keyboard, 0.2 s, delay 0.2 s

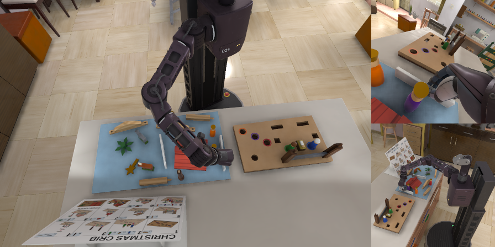R 98 820 293, -1 97 25, 100 0 2, 3, tips 13 32 104, 20 47 105, 5 47 105, -8 34 53, -17 33 48. Base. Camera 1597, -6 87 48, 100 7 0

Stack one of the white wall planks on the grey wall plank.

> d17 r35 s1 e4 x3 little -1 0 -1
